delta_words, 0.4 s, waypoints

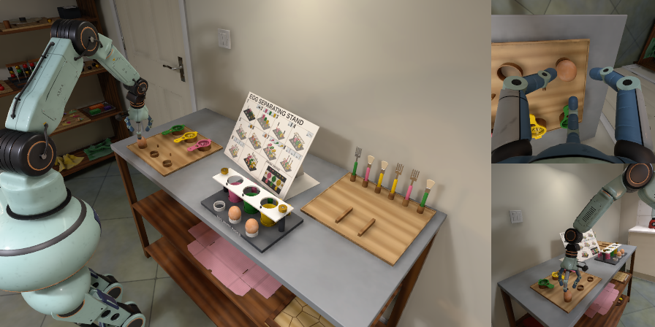R -508 685 1313, -19 96 20, -20 -23 95, 58, tips 0 -37 147, 32 19 147, -32 19 147. Base. Camera 1596, -1 55 83, 100 2 0

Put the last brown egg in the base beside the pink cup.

R down 35 ccw 1 close 8t500503500i497498500m503498500 B500500500
